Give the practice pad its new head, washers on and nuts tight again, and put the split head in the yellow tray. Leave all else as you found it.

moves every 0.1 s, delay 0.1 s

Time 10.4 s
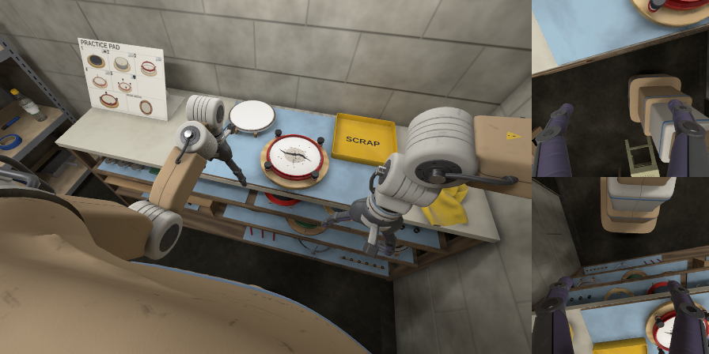C555 R555628298500600500411500545126t500426646i500574647e593534270 L469642353500600500589500455126t500575646i500426647e447605292 E527555

R500499498 L500498499
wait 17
R500497499500501500500t500501500i500499500 Lt500499500i500501500
R499491500500505500500t500512500i500488500 Lt500488500i500512500
R496483502500511500500e497487501 Lt500488500i500512500
R492473504500520500500t500510499i500490499e493476501 Lt500490500i500511500
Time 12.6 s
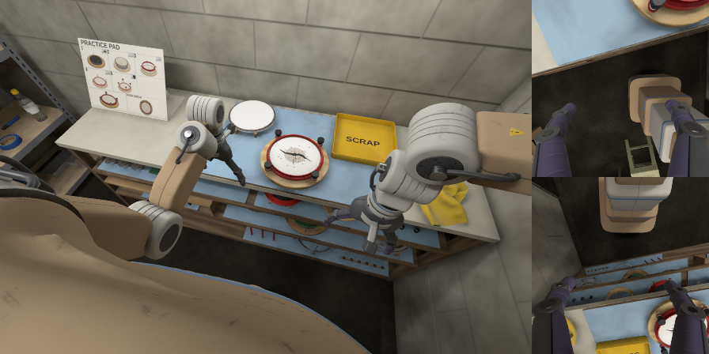C555 R554626298500600499413500550116t500433647i500566647e593534270 L469642353500600500589500455117t500567647i500434647e446605292 E527555

R489463505500527500500t500507499i500490499e487469501 L500499498t500493500i500511500
R487456507500532500500t500506500i500489500e485465499 Lt500494500i500511500
R486452508500535500500t500505500i500488500e483463497 Lt500495500i500511500
R487455507500533500500t500506500i500488498e483466495 Lt500494499i500511499
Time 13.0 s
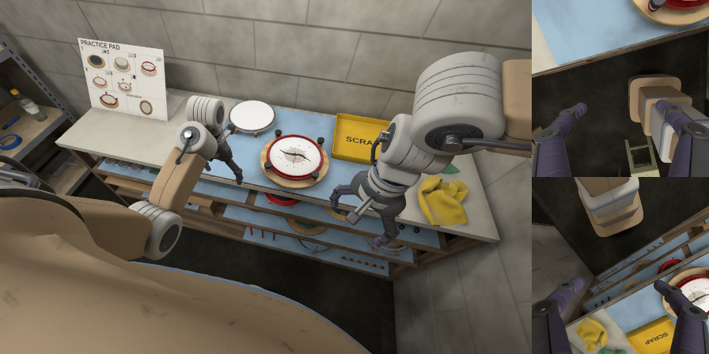C555 R549610301500600500441500581093t500443646i500553647e589521270 L469643353500600500589500455093t500557647i500447647e446605292 E527555

R488459506500530500500t500507500i500488493e484472495 Lt500493500i500511495
R491467504500524500500t500508500i500487487e486478495 Lt500492500i500512490
R493474503500520500500t500508499i500488487e488482495 Lt500492499i500513485
R495481502500515500500t500508496i500489491e491489497 Lt500492496i500511489
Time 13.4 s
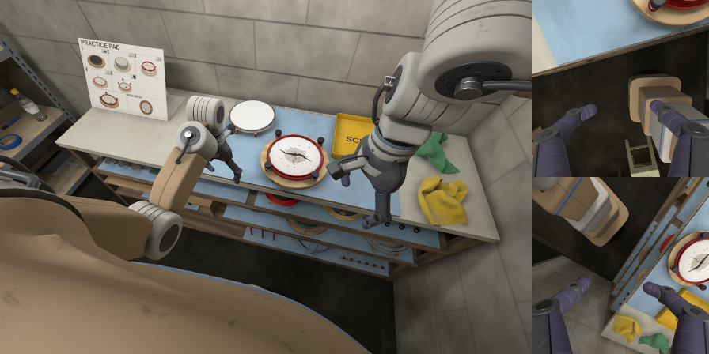C555 R545594304500600500478500598067t500452646i500535637e582508268 L469643353500600500589500455068t500548646i500463640e447605292 E527555

R497486501500509500500t500508492i500490496e494495499 Lt500492492i500510494
R499492499500504500500t500509489i500498499e497498499 Lt500491489i500508498
R500497499t500512488i500496499e499499499 Lt500489488i500505499
Rt500510492i500497500 Lt500491492
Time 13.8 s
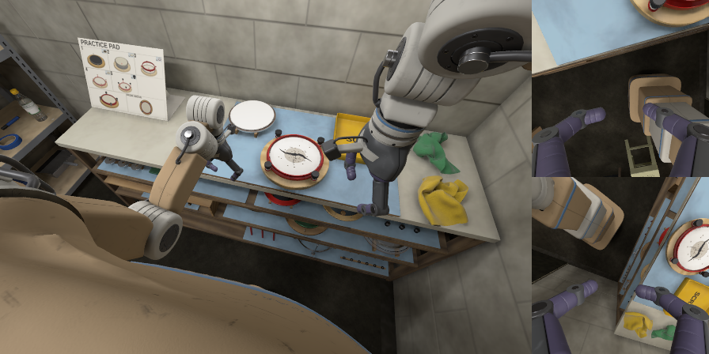C555 R543590305500600500490500600046t500464636i500527631e579505267 L469642353500600500589500455044t500536636i500475631e447605292 E527555

Rt500507496 Lt500493496
Rt500505499 Lt500495499
Rt500496503 Lt500495500
R501498497t500503500 L501497498t500497500i500511496
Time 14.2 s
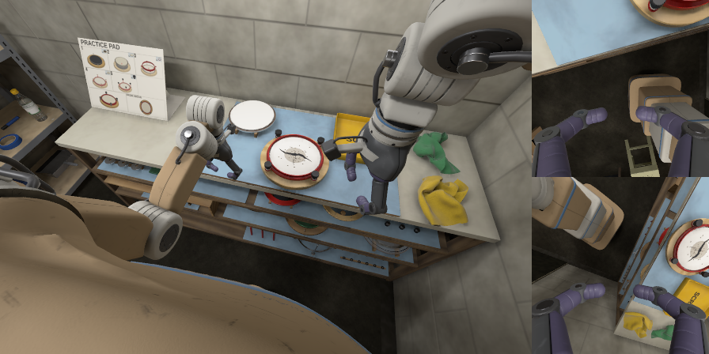C555 R543590305500600500490500599033t500474630i500523631e579505267 L469642353500600500589500455033t500526630i500476630e447605292 E527555

L501497497i500501500
R501498497 Li500498501
L500498498
hold
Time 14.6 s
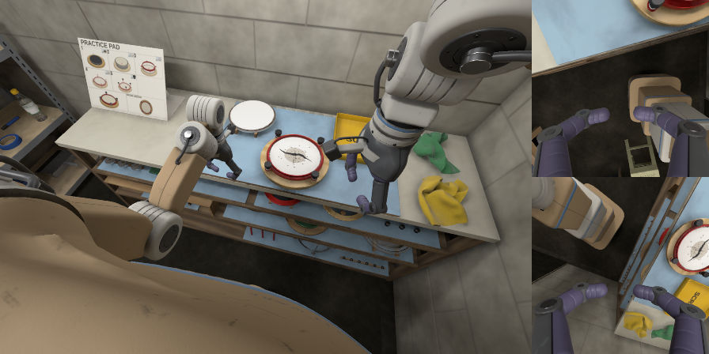C555 R543589305500600500490500599031t500476630i500523631e579504267 L470642352500600500589500455029t500524630i500478630e447605292 E527555

hold
L501498499
L501498502502503501500
L502497507505508502500
L505495513508514503500
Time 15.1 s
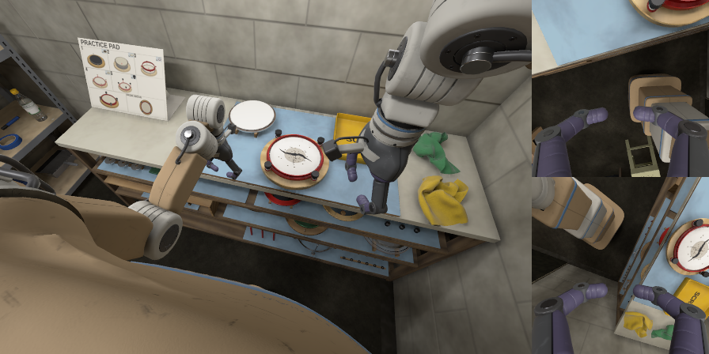C555 R543589305500600500490500599031t500476630i500523631e579504267 L470642353500600501588501453030t500524630i500477631e446605292 E527555

L508493519511520504500
L512491525514526506500
L517488530517533507500
L524486531518539508500
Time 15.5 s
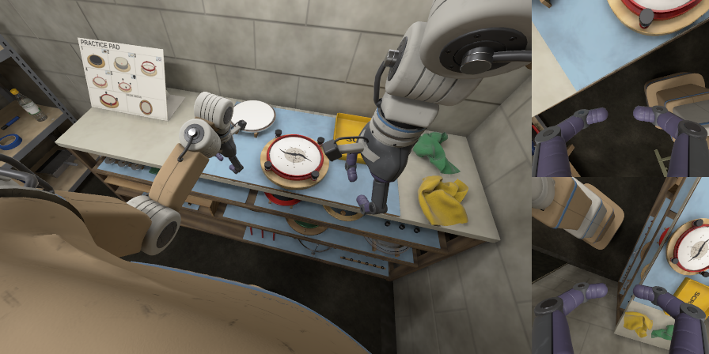C555 R543589305500600500490500599031t500476630i500523631e579504267 L473640362495598517571515431030t500524630i500477631e445604295 E527555

L532483531520545510500
L539482527521550512500
L545482522522555513500
L550483513522559514500e491491515
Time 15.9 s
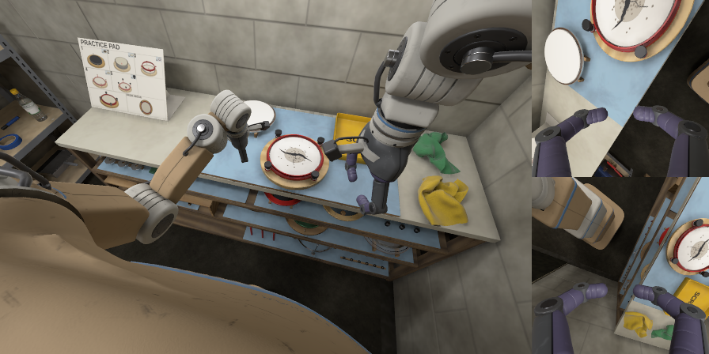C555 R543589305500600500490500599031t500476630i500523631e579504267 L486634376501589545514544411030t500524630i500477631e443601300 E527555

L555483503522563514500e489488519
L564483492522565513500e493485523
L578478482523563509500e501482526
L587471474523559504500e510477529
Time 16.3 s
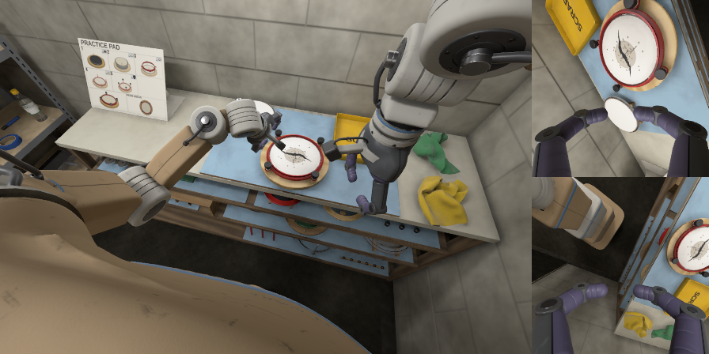C555 R543590305501600500490500599031t500476630i500523631e579504267 L510627379532575558436562455030t500524630i500477631e439597308 E527555

L586468467524554501500e515474529
L578470461525552500500e515471529
L565474456527551500500e514467528
L551480455529551500500e513465526
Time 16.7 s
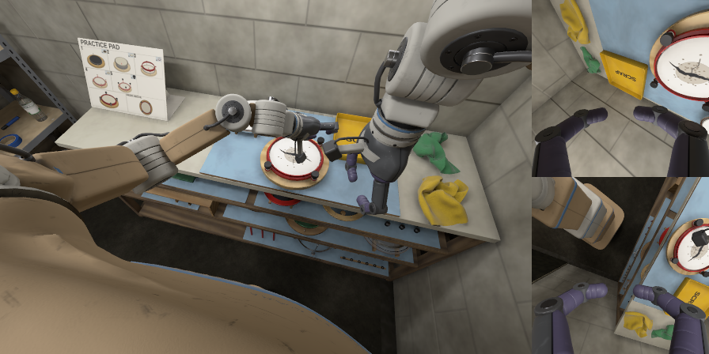C555 R543589305500600500490500599031t500476630i500523631e579504267 L543616368566561543425560528031t500524630i500477631e445586320 E527555

L536487457530550501500e512462525
L520493462530548501500e511460523
L505498469530546501500e509459520
L491501478529545502500e508457517
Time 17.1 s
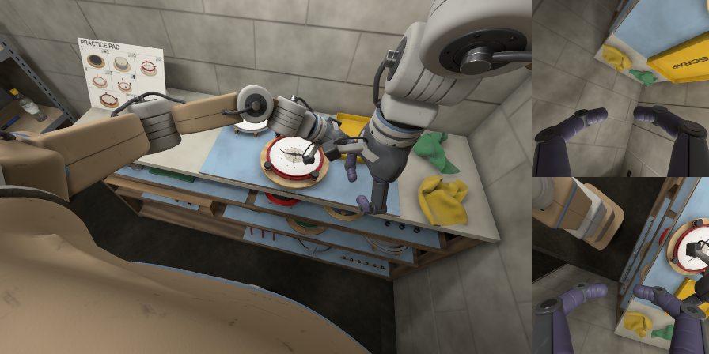C555 R543589305501600500490500599031t500476630i500523631e579504267 L564609347586551506478527594031t500524630i500477631e449571330 E527555

L478504486530545502500e508453516
L470509493532547504500e513454510
L468514496535547506500e523461506
L472515497534546507500e530469499
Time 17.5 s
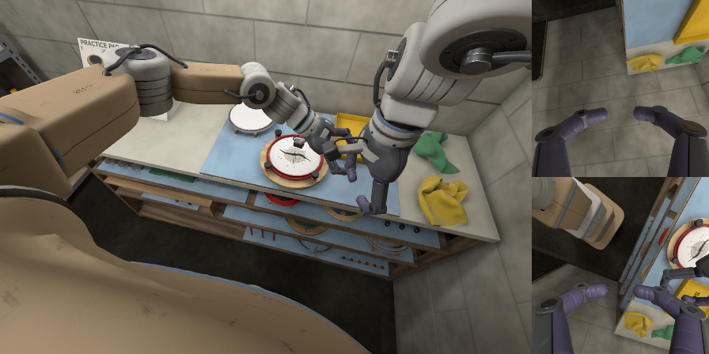C555 R543589305501600500490500599031t500476630i500523631e579504267 L556613340577559475542483589031t500524630i500477631e452552336 E527555

L475514500532544507500e534473495
L477509504530542507500e535476493
L477502509527541507500e535476489
L477496513524539507500e533477487
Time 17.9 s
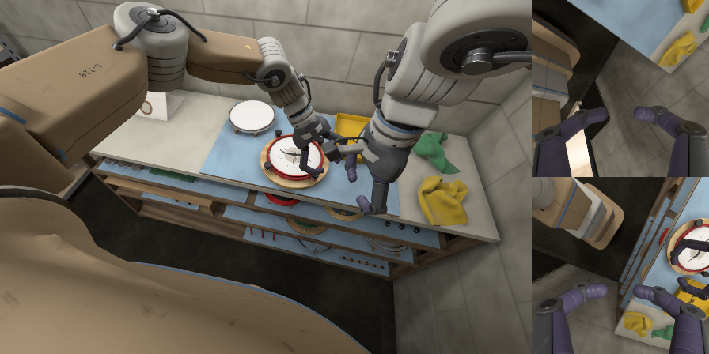C555 R543589305500600500490500599031t500476630i500523631e579504266 L543620341550579466586459531031t500524630i500477631e462541336 E527555

L477489517522537506500e530479487
L480483518519534506500e528479486
L483478517517532506500e527481485
L485475517515530506500e526485485
